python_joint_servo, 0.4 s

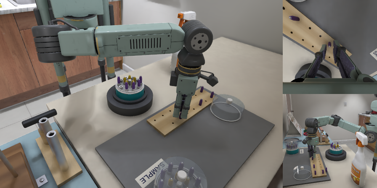R joints 25 107 -86 94 -72 93 15, 706 215 57, 0 0 -100, 82 -57 0, 20. Torso joints 617. Base. Camera 1065 -94 456, -73 34 -60, 40 92 2
arm.servo_j([0.431, 1.876, -1.493, 1.634, -1.262, 1.624, 0.257])
arm.gripper.move(0.020)
torso.move(0.617)
base.move(0.000, 0.000, 0.000)

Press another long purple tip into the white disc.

arm.servo_j([0.435, 1.867, -1.501, 1.646, -1.271, 1.613, 0.261])
